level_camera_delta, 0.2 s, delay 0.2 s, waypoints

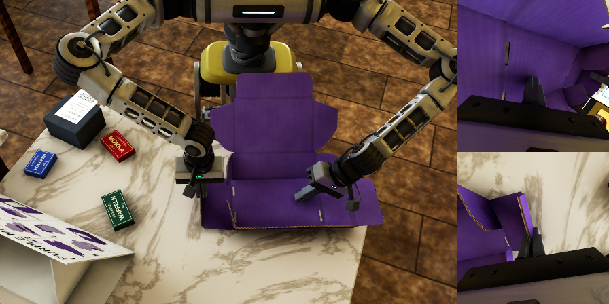R -53 929 580, 0 100 -1, -100 0 -3, 2. L 202 971 595, -63 78 -2, -78 -63 -2, 0. Base. Camera 987, 1 80 61, 100 -2 0

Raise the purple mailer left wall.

R498501499500500500498 L501510501500500498501 B500500500
